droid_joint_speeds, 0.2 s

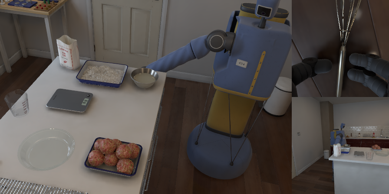R joints 18 56 -118 62 4 -5 29, 120 -684 2, -1 0 -100, 24 97 0, 28, tips 0 -26 158, 15 25 160, -15 24 160. Torso joints 515. Base. Camera 1735 -180 1890, -75 -23 -62, -34 94 6

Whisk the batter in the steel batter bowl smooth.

[-0.01, 0.00, 0.00, 0.00, 0.00, 0.00, 0.00, 0.82, 0.000, 0.000, 0.000, 0.000, 0.000, 0.000, 0.000, 0.000, 0.000, 0.000, 0.000, 0.000, 0.00]
